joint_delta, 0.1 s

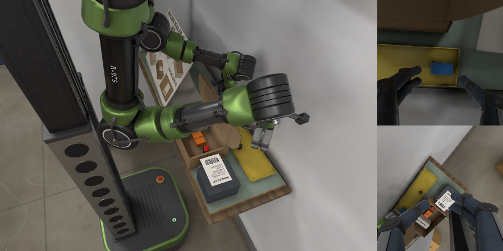R joints 34 -16 140 45 -102 117, 361 -303 355, 14 0 -99, -70 -71 -10, 39, tips 0 -29 146, 12 28 147, -12 27 147. L joints -28 15 63 -34 -99 -66, 472 78 97, -9 1 -100, 4 100 0, 68, tips 0 43 145, 12 -42 146, -12 -42 146. Torso joints 841. Base. Camera 16 -600 885, 25 58 -77, 93 -37 2

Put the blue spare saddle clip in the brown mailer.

R500500500500500500501t500500500i500500500m500500500 L501500492500507504501t500500500i500500500m500499500 B500500500
